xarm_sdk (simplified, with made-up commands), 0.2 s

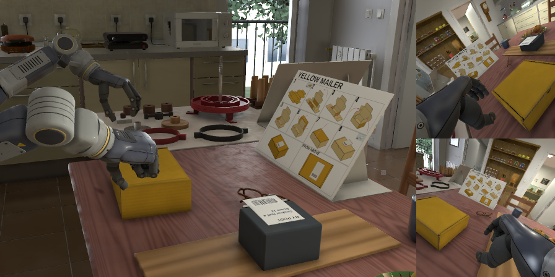R 531 -261 904, 20 37 -91, 96 10 25, 26, tips 15 18 124, 15 75 125, 6 43 74, -10 40 66, -21 39 60. L 594 149 925, 18 -23 -96, -88 40 -26, 42, tips 15 -19 124, 21 -75 125, 4 -75 125, -12 -76 122, -28 -78 109. Base. Camera 350 -1020 1219, 38 88 -30, 92 -39 1
right.set_servo_cartesian([531.3, -260.9, 903.8, 164.3, -19.4, 101.3])
right.set_gripper_position(227)
right.move_thumb(14.9, 18.5, 124.5)
right.move_index(15.2, 74.8, 125.4)
right.move_middle(6.3, 43.4, 74.1)
right.move_ring(-9.9, 40.1, 66.2)
right.move_little(-21.2, 39.2, 59.5)
left.set_servo_cartesian([594.4, 149.4, 924.6, -165.0, -7.5, -116.2])
left.set_gripper_position(368)
left.move_thumb(15.0, -18.5, 124.3)
left.move_index(21.0, -75.3, 125.3)
left.move_middle(4.4, -74.9, 125.3)
left.move_ring(-12.2, -75.7, 121.8)
left.move_little(-27.9, -78.2, 109.3)
base.move(0.0, 0.0, 0.0)

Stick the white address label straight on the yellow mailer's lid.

right.set_servo_cartesian([530.0, -260.7, 904.7, 164.3, -19.4, 101.3])
right.set_gripper_position(228)
right.move_thumb(15.1, 18.9, 124.4)
right.move_index(15.1, 74.6, 125.4)
right.move_middle(6.3, 43.4, 73.6)
right.move_ring(-9.9, 40.1, 66.3)
right.move_little(-20.9, 39.3, 59.6)
left.set_servo_cartesian([592.9, 149.4, 925.5, -165.0, -7.5, -116.2])
left.set_gripper_position(366)
left.move_thumb(15.1, -18.0, 124.3)
left.move_index(21.1, -75.5, 125.3)
left.move_middle(4.4, -75.6, 125.4)
left.move_ring(-12.2, -76.3, 121.7)
left.move_little(-27.9, -78.0, 109.3)
base.move(10.3, 0.0, -0.6)
